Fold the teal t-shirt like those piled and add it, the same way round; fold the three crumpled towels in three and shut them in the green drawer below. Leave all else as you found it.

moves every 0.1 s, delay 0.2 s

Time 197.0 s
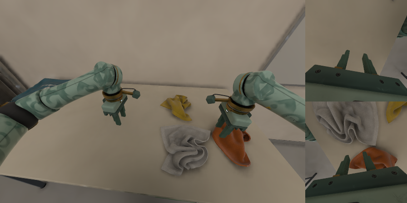C539 R570591313500600499520501598040e620558266 L463592328500600499479499402040e399556302 E507540

B495468498
B496471498
B496474498
B496476499
B497479499
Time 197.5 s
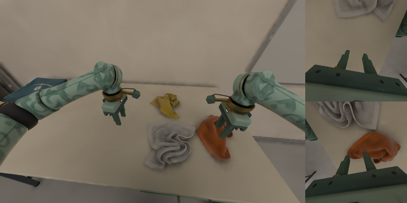C539 R570591313500600499520501598040e619558266 L463592328500600499479499402040e397556302 E507540

B498483499
B498486499
B498489500
B499492500
hold
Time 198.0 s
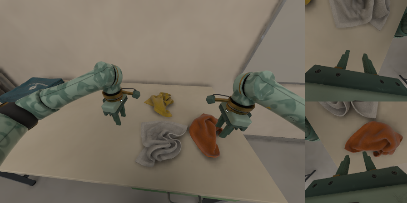C539 R570592313500600499520501598040e620558265 L463592327500600499479499402040e399556301 E507540

hold
hold
hold
hold
hold
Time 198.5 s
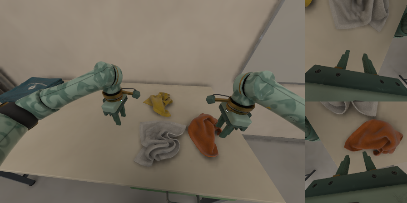C539 R571591313500600499520501598040e621558265 L464592327500600499479499402040e399556301 E507540

hold
R496500503500500500503 L502501502500500500503
R493501508 L506502505
R490502513499499500500 L509504508499499500500
R486503516 L511505510
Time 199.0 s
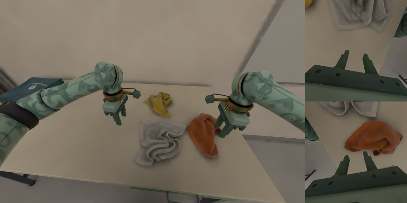C539 R570592314500600499520501598043e620558266 L464592328500600499479499402043e399556302 E507540

R482504520499498500500 L513507513499499500500
R480506523 L516509514499498500500
R479508524500498500500 L517511515499498500500
R480509524499498500500 L516511515499498500500
R481509523e473511517 L515511514499498500500
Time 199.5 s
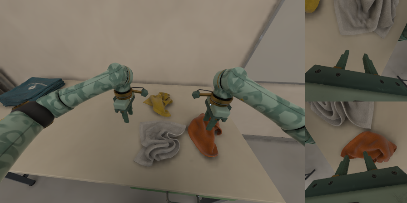C539 R561594325500600497518503598043e611560276 L471596335500600497482497402043e407559305 E507540

R482510521500498501500 L515512514500498500500
R483512518500498501500 L514513512500498500500
R485512517499498500500 L512513511499498500500
R487512515 L510513509499498500500e517512500
R488513512500498500500 L508514508
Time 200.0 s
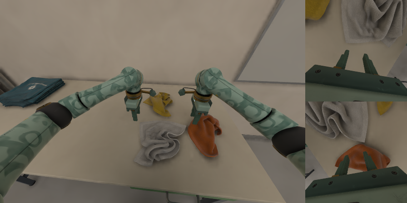C539 R551600336499600494514506599043e597565285 L479603342499600494486494401043e418563308 E507540

R491514509500498501500 L507514506499498500500
R493514507499498501500 L506514505499498500500
R494515506 L504515504
R495516505 L502516504
R495518503 L503516503
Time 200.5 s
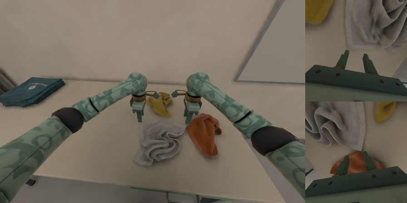C539 R546608342499600492510508599043e586569288 L483611346499600492489492401043e426568308 E507540

R496519503 L503516502
R497520503 L502517502
R498520502e491515496 L501517502
R498518501e492513495 L501515501
R499515500 L500512500
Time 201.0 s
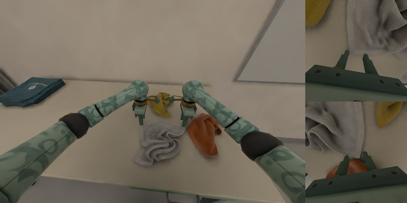C539 R544618345499600492510508599043e581575287 L485621348499600492489492401043e430574306 E507540

R500511500 L500508499
R499508499 L500506499
L500503500
R500501500
hold
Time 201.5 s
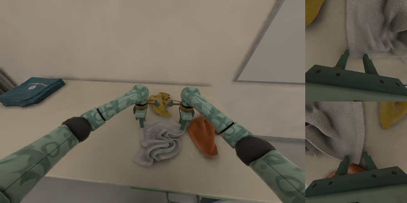C539 R543625345499600492510508599043e578580286 L485626348499600492489492401043e431577305 E507540

hold
R500499499
hold
R500501499 L500501499
R500502499 L500502499
R500503499 L500502499
R500503499 L500502499
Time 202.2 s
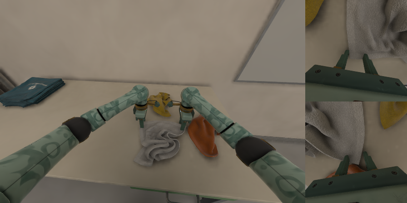C539 R543626345499600492510508599043e578580286 L485627348499600492489492401043e431577305 E507540

R500503499500500500497 L500503499
R500502500500500500509 L500503500
R500502500 L500503500
R500502499 L500503499
R500502499
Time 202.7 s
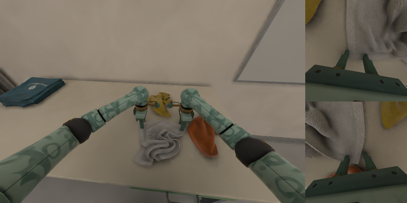C539 R543627345499600492510508599042e578581285 L485628348499600492489492401043e431578304 E507540

L500503499500500500497
R500503499
hold
hold
hold
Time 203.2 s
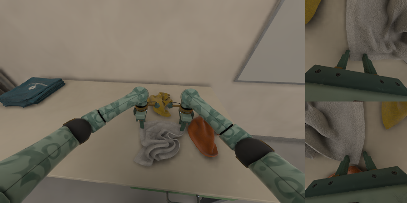C539 R543628345499600492510508599042e578581285 L485629349500600493489493401040e431578304 E507540

hold
R500502497498500500492 L499502497497500501492
R500502494496501500500 L499502493495500501500
R500502493495501501492 L499502492495500501500
R500502494 L499502494496500501492
R500502496499500500496
hold
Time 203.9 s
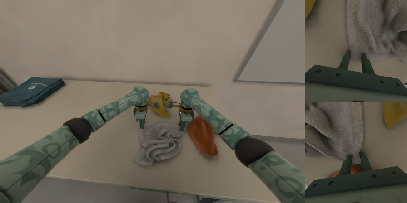C539 R543628343499599489511511599028e578581285 L485628347499599489489489401032e432578305 E507540

R500502498499500500500
hold
hold
R500502496497500500492 L499502497498500500492
R500502492494500500500 L499501493496500500500
R500501491494500500493 L499501492495500500500
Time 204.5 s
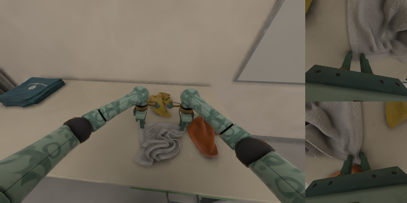C539 R543628343499599488511512599024e578581285 L485628346498599487489487401024e432577305 E507540

R500502494496500500500 L500501495497500500493
R500502497498500500496
L500501499500500501496
R500502499500500500497
hold
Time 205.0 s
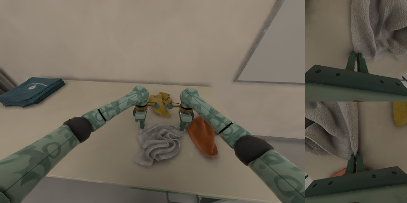C539 R543628341498598482511518598005e577580286 L484628344499598482489482402009e432577305 E507540

hold
L500499500501500500500
L500497500503500499500
L499495501506500499500
L499494501508500499500
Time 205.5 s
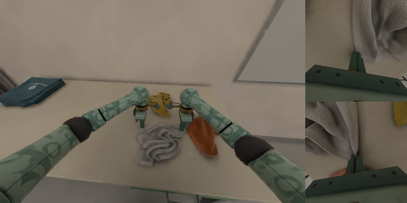C539 R543628340498598481511519598004e577580286 L484628344498599484489484402000e432577305 E507540

L500496500
hold
hold
L500497500504500500540
L500494499508500499540
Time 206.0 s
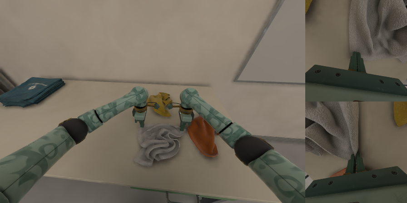C539 R543628340498598481511519598004e577580286 L484626344499600492489492401000e428578304 E507540

L499495495506500499527
L498497490
L497498487
L497498486
L497498490
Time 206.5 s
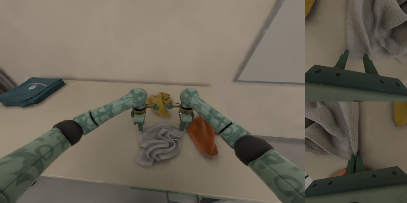C539 R543628340498598481511519598004e577580286 L484624342500600500489500401044e424579303 E507540

L498500494
L499504497
L500506499
L500506500
L500505500
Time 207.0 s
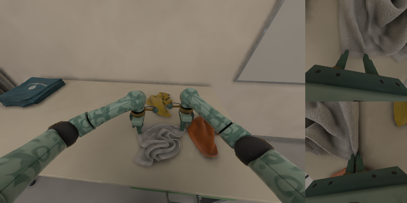C539 R543628340498598481511519598004e577580286 L483625338500600499489499401044e420579302 E507540

hold
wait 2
L500501500
L500502500
L500503500
L500503500
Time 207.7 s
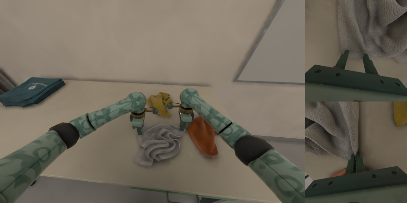C539 R543628340498598481511519598004e577580286 L483627338500600499489499401044e421581301 E507540

L500503500
L501503500
L500503500
L500503499
hold
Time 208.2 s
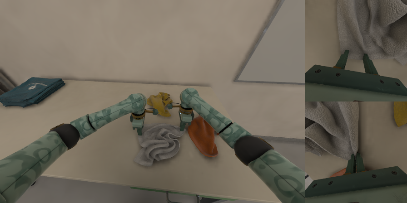C539 R543628340498598481511519598004e577580286 L483628338500600499489499401044e421581301 E507540

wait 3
L500503498500500500492
L500503497
L499503495499500501492
L499503494
L499503495499500500492
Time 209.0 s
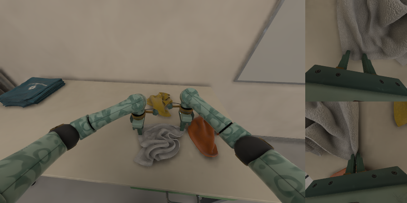C539 R543628340498598481511519598004e577580286 L483628337501600500489500401036e421582301 E507540

hold
L499503499500500500492
hold
L499503499499500501494
hold
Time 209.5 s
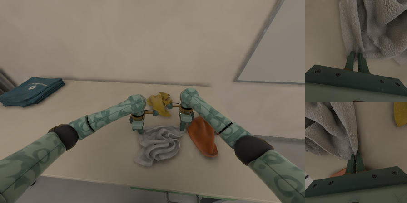C539 R543628340498598481511519598004e577580286 L483628336501600500489500401013e420582300 E507540

L500503499500500500497
hold
hold
hold
R500497499502498500500 L499498500499499501500
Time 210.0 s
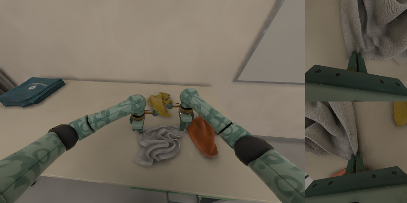C539 R543628340498598481511519598004e577580286 L483628336501600500489500401004e420582300 E507540

R500491497504497500500 L498492501498497501500
R500482496506495501500 L498483502497495500500
R499475495507493500500 L497475502497494500500
R499472494508494500500 L496472502498494500500
R499472494508496500500 L496473501500496500500
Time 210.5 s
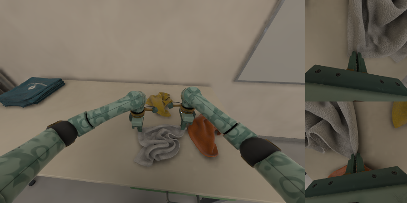C539 R543624339499599487507513599004e581580285 L482625336500600498494498400004e420579302 E507540

R498473494507499500500 L496473501503499500500
R497473494507501500500 L496473501505502500500
R497473493507502500500 L495473501507503500500
R497473493507503500500e510488501 L495473501507503500500e492488502
R497473493506503500500e508488502 L495473500507503500500e493488502
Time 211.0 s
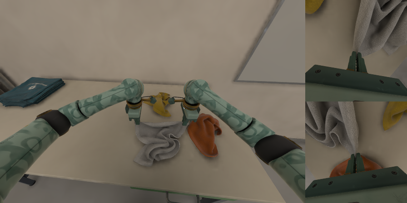C539 R542607336500600503502497600004e589574284 L480609338500600502497502400004e416569305 E507540

R496474494506503500500 L495474500507503500500e493486502
R497480495505503499500 L496480500505502500500e494489501
R498486497504502499500 L497486499503501500500
R499493499 L498493499
L499498500501500500500
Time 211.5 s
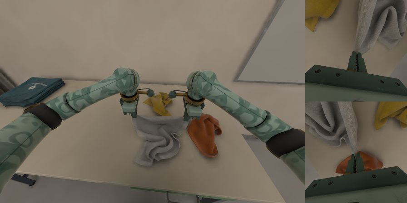C539 R540595333501599514507486599004e594567286 L477596338501599513492513401004e412562306 E507540

L500500500
hold
hold
hold
hold
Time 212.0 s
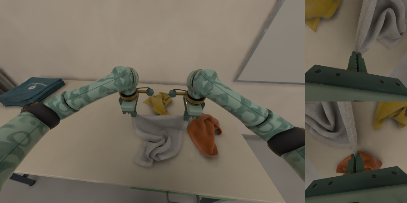C539 R540594333501599515508485599004e594566286 L477595338501599514492514401004e411561306 E507540

hold
R500495499502500500500 L500495500502500500500
R500490499504500500500 L499489500504501500500
R500484499506501500500 L499483500506501500500
R499479499507501500500 L498479501507500500500
R499474500508501499500 L498474502508500499500
R500469501510501499500 L498469503510501499500
R500465501511501499500e504481503 L498465503512501499500e496484501
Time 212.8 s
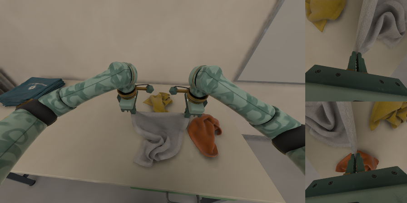C539 R540588333501598522508478597004e596562286 L477588338501598522491522403004e410557307 E507540

R500463501512501499500e502481503 L498463503513501499500e496484501
R500462502513501499500 L498462503512501499500e495481500
R500462502513501499500e505473501 L498462503512501499500e497480500
R500462502513501498500e506469500 L499461503514500499500e498482500
R501463503514501499500 L500462504515500499500
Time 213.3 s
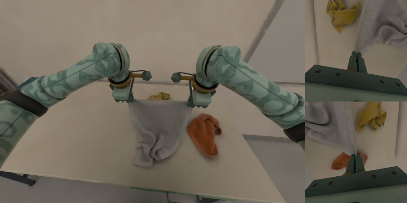C539 R539569334504591542509458590004e598551287 L476570340505591541490541409004e407547307 E507540

R501462505515500499500 L500461506516500499500
R502461507517500498500 L500461508517500499500
R502461509518500498500 L500461509517500498500e502494501
R502461511518500498500 L500461510517500498500
R502460512518501498500 L501461511518500499500
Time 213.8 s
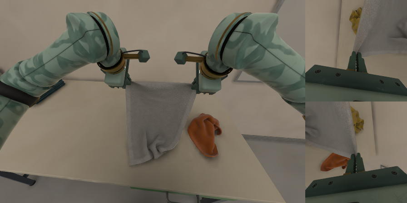C539 R540548336506576564509435576004e600538287 L476549343507576565491565425004e406538307 E507540

R502460512517501498500e498492501 L501461512518500499500
R502461512517500498500e497494501 L501461511517500498500
R502461512516500498500e494498503 L501462511515500498500
R502462512514500499500 L501462512514500498500
R502463513513500499500 L501462513514500499500
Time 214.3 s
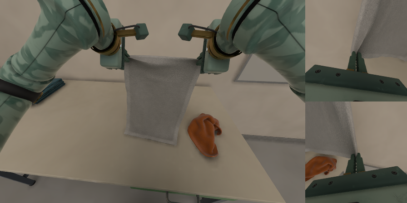C539 R541527342509552585506415552004e598534288 L476528349510552585494585448004e410536309 E507540

R502465513513500499500 L501464512513499499500
R502467512512500499500 L501467511511499499500e511501504
R502472510510500499500 L501472510510500499500e509502503
R501477509509501499500 L501477509509500499500e506501502
R501483507507500499500 L500483507507500499500e503500501
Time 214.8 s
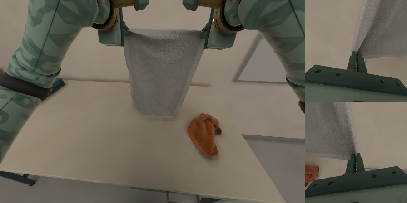C539 R541509349510533594504406533004e594533290 L477510356510533594496594467004e415536311 E507540

R501487504505500499500 L500487504505500499500e502498500
R501493502 L500493501e501500500
R500498500
hold
hold
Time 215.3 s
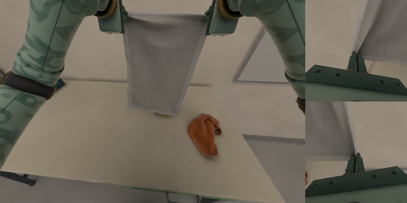C539 R542499353511522597503402522004e593532291 L477500360511522597497598478004e417536311 E507540

hold
hold
hold
hold
hold
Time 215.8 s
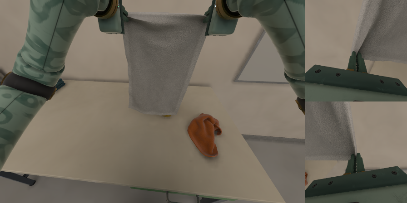C539 R542500353511522597503402522004e593532291 L477500360511522597497598478004e417536311 E507540

hold
hold
hold
hold
hold
